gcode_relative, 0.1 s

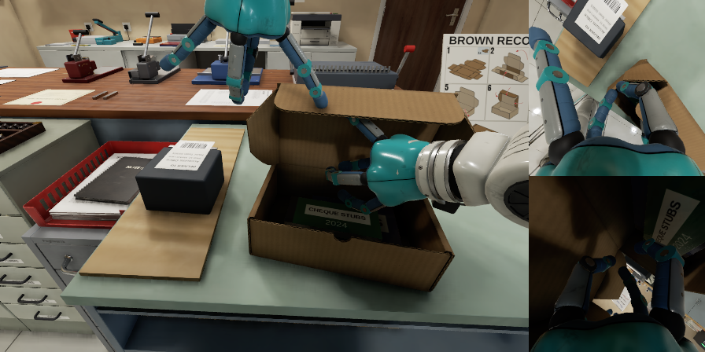R 495 11 855, 58 68 -45, -77 64 0, 10, tips 0 -11 123, 39 0 123, 0 12 123, -95 0 109. L 455 146 968, 22 25 -94, 97 9 24, 3, tips 0 8 123, 93 0 111, 0 -8 123, -98 0 106. Base. Head 17 33. Camera 162 26 1049, 80 24 -55, 29 -96 0

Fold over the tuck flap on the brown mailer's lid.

T1 G91 G1 X0.0 Y0.0 Z0.0 A0.0 B0.0 C0.0 S10.2
T2 G91 G1 X5.9 Y1.0 Z12.0 A-1.9 B-0.6 C-2.5 S3.3
